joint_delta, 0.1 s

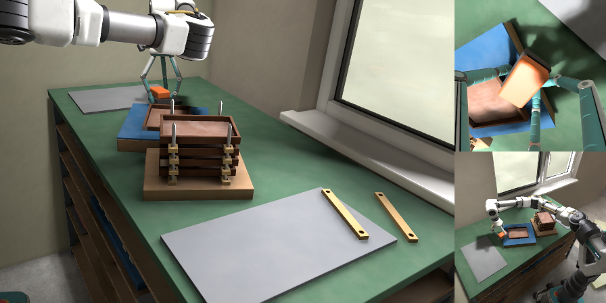R joints 71 67 -61 76 -102 105 -115, 508 -489 859, -19 -3 -98, 50 -86 -7, 37, tips 0 -40 199, 5 16 194, -4 16 194. Torso joints 296. Base. Camera -738 -484 1290, 88 -17 -44, -15 -99 8

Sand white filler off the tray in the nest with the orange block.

R510481498476490508493485t500537490i491474492m506480495 B500500500
